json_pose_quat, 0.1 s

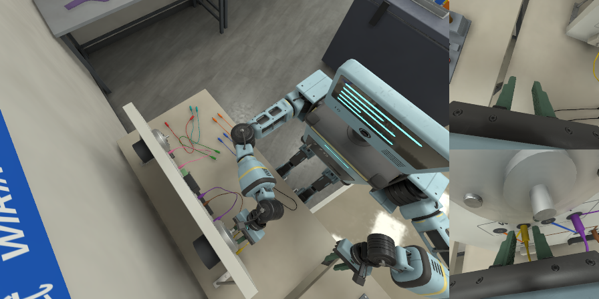R 654 5 280, 74 0 -67, 0 -100 0, 30. L 403 298 255, 43 3 -90, 8 -100 0, 30. Base. Camera 657 -27 1133, -22 -30 -93, -80 60 -1
{"right": {"position": [0.654, 0.005, 0.280], "rotation": [0.002, 0.913, 0.001, 0.408], "gripper": 0.030}, "left": {"position": [0.403, 0.298, 0.255], "rotation": [0.008, -0.975, -0.039, -0.219], "gripper": 0.030}, "base": [0.000, 0.000, 0.000]}

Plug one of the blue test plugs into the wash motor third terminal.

{"right": {"position": [0.648, 0.003, 0.285]}}
